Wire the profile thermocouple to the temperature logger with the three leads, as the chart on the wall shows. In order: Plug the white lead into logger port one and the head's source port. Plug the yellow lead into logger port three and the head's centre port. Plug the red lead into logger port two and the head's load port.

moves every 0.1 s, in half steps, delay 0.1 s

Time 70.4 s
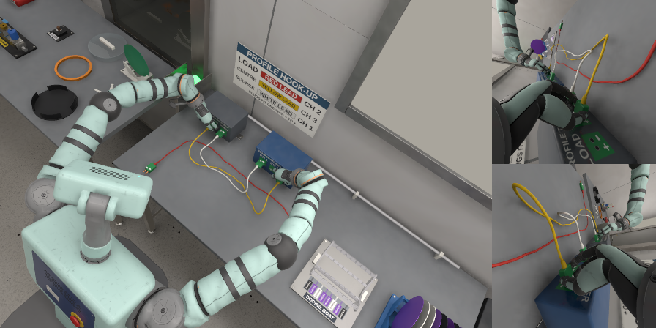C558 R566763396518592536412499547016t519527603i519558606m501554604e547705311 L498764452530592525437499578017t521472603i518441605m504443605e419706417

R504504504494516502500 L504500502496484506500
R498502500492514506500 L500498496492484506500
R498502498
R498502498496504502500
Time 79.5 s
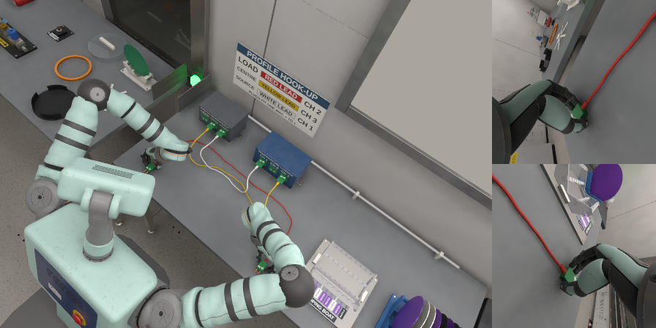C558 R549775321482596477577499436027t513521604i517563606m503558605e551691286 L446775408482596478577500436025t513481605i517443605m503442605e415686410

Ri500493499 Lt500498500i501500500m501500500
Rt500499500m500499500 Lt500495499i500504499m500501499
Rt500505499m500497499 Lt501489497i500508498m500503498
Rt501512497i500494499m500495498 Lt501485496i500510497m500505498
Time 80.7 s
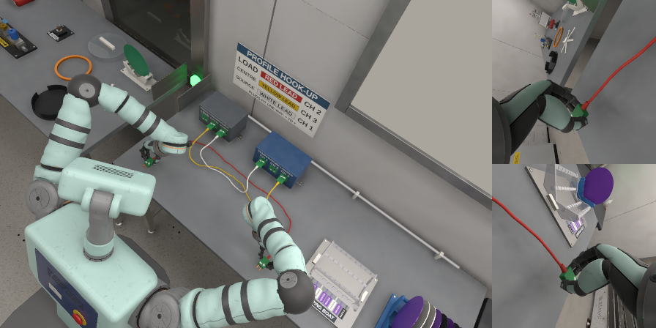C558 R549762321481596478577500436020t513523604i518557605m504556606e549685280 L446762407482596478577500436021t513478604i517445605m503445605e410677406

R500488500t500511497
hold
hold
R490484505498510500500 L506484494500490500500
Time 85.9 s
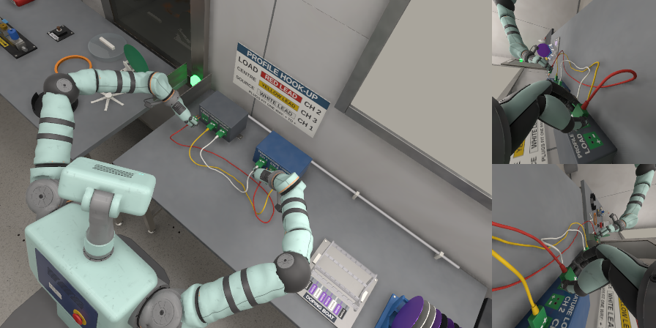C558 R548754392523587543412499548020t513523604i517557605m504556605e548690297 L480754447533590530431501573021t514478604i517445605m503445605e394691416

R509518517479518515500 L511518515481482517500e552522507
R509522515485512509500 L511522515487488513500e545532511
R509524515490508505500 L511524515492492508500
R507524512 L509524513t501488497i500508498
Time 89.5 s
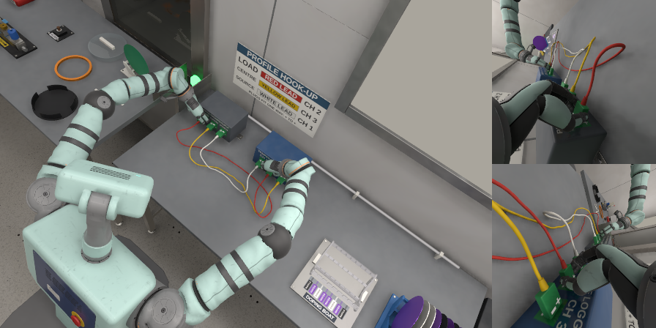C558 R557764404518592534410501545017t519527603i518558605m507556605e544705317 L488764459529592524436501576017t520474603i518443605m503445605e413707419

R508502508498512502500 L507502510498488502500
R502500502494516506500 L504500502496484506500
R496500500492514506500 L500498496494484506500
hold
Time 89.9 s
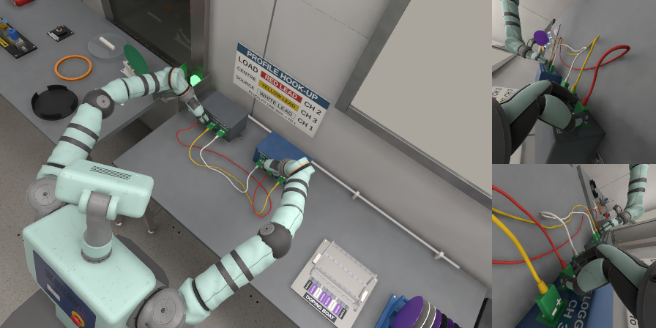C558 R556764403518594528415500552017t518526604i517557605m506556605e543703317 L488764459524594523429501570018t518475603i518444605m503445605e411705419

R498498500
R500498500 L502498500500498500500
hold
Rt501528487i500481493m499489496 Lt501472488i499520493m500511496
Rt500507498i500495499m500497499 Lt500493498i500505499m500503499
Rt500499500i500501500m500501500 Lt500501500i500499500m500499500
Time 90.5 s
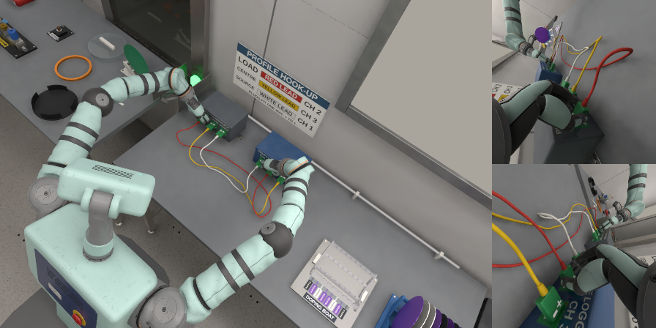C558 R556764403518594528415501553018t517526604i518557605m505556605e543702316 L488764459523595523428501570018t517476604i519444605m503445605e411704419

Rt500499500i499501500m500501500 L500498500i499499500m500498500
Rt500499500i499502500m500502500 Lt500501500i499498500m500498500
Rt500499500i500502500m500502500 Lt500501500i500498500m500498500
Rt498492500i500507500m500507500 Lt498507500i500493500m500494500
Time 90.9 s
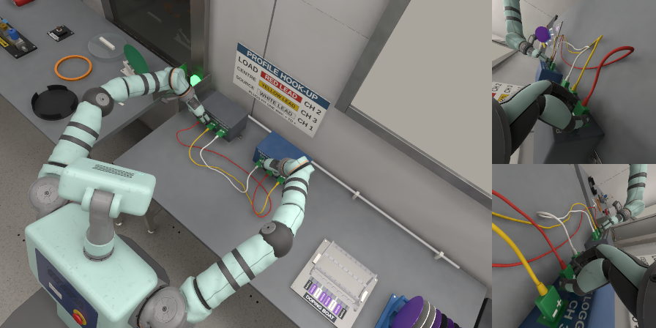C558 R556764404518594528415501553023t518523604i517560606m506558606e544702316 L488764459523595523428501569023t518478604i518441606m503442606e411704419

Rt496488500i500507500m499507500 Lt496511500i500492500m500493500
Rt496492500i500504500m498504500 Lt496508501i499495500
Ri500500499 Lt497503501i499499500
R498492496t498500500 L496492496t498500500
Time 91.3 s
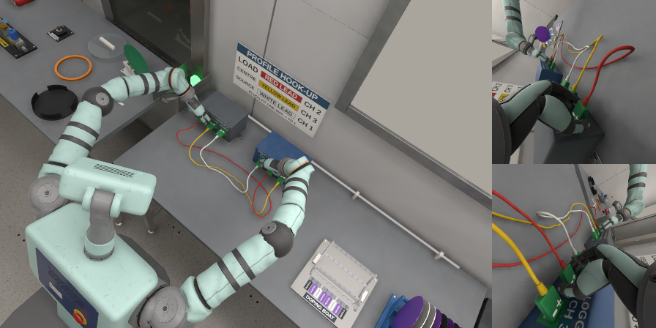C558 R556764404518594528415500553039t514514604i517566606m504565606e544702316 L488764459523594523428501569039t514487605i518434606m503436606e411704419

R494476492i500499500 L494474494i500501500
R493454486 L489454489
R489436479 L483436483
R488426471 L475426481
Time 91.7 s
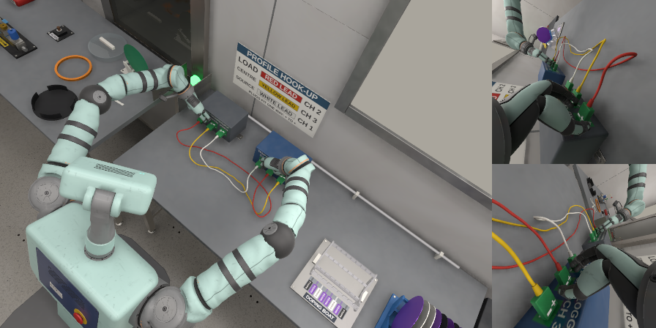C558 R556757402518594528415501553038t513514604i517565605m504565606e544696312 L487757458523594523428501569039t513486604i518435606m503435606e407698418

R488422465504500498500 L471422480502500498500
R486424463506500494500 L467424478506500494500
R484434461511500491500 L465434474513500491500
R484446461515500489500 L465446476515500487500e441466485
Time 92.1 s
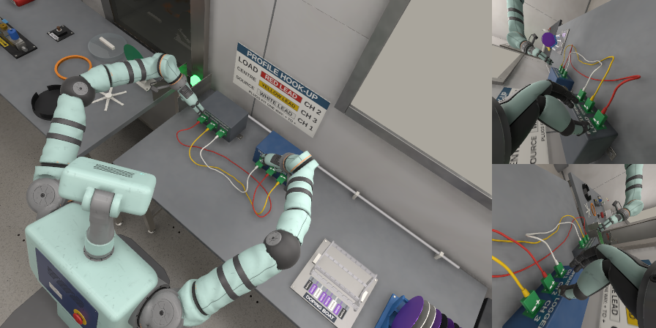C558 R553741395521593531415501553038t513514604i517565605m504565606e544684300 L480741454526593527427500569039t513486604i518435606m503435606e394688415

R486458463517500487500 L469456478515502487500e449478487
R490468471515500489500 L477468483515502489500
R495482486 L487484489
R498494496
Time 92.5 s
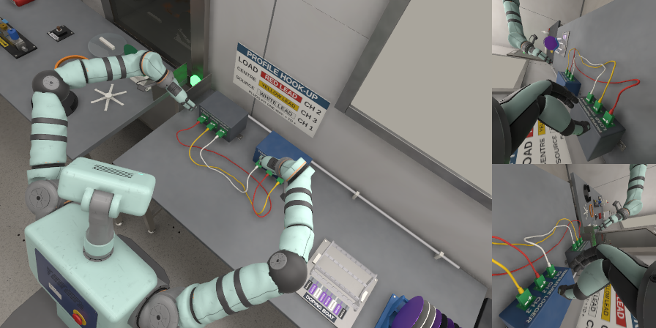C558 R550733389529586542416503554038t513514604i517565605m504565606e544680289 L475733450535586537428499569039t513486604i518435606m503435606e384684412

R500500500500500500500 L500498500
hold
hold
hold
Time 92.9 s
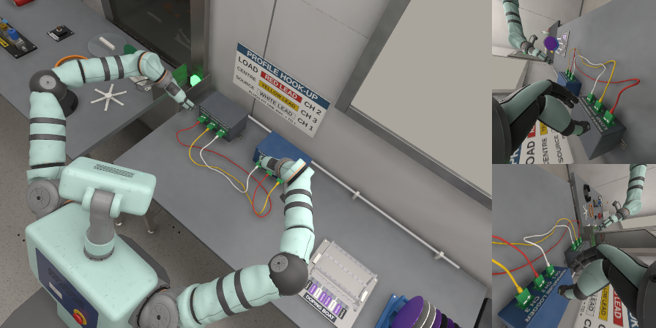C558 R551733389529586542416503554038t513514604i517565605m504565606e544680289 L475733451535586537428499569039t513486604i518435606m503435606e384684412

hold
R500496496 L498496496
hold
R498498496
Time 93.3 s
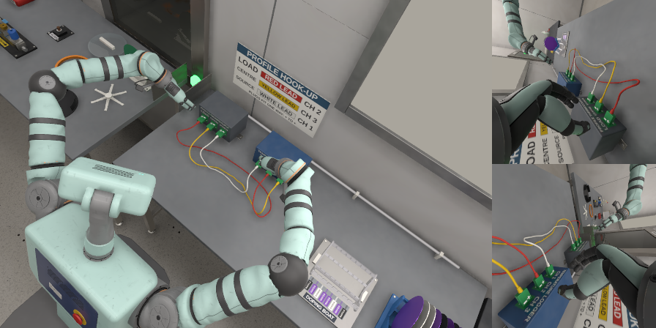C558 R551733389529586542416503554038t513514604i517565605m504565606e544680289 L475733450535586537428500569039t513486604i518435606m503435606e383684412

hold
hold
hold
hold
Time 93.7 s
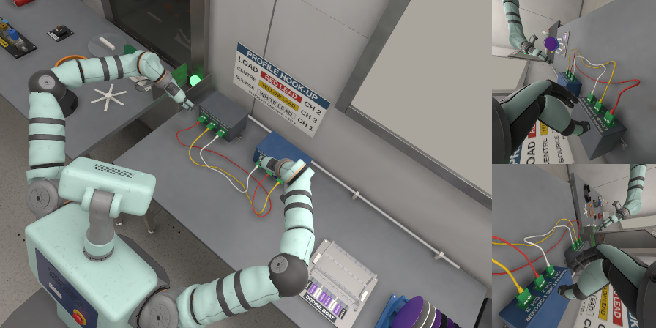C558 R551733388529586542416503554038t513514604i517565605m504565606e544680289 L475732450535586537428499569039t513486604i518435606m503435606e383684412

hold
hold
hold
hold
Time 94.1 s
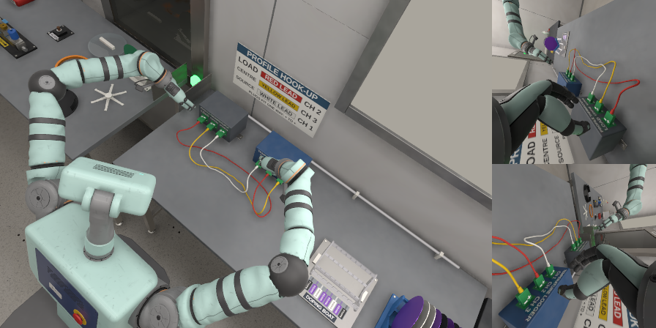C558 R551733388529586542416503554038t513514604i517565605m504565606e544680289 L475733450535586537428499569039t513486604i518435606m503435606e383684412

hold
hold
hold
hold
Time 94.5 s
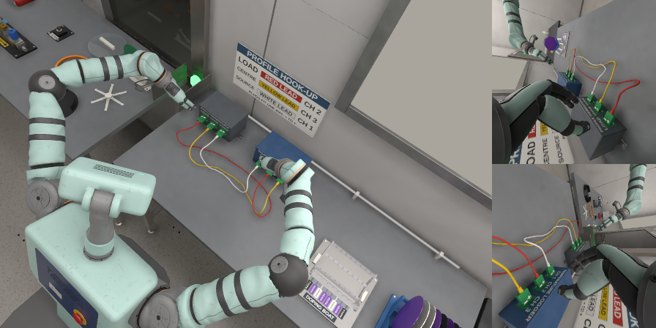C558 R551733388529586542416503554038t513514604i517565605m504565606e544680289 L475733450535586537428499569039t513486604i518435606m503435606e383684412

done
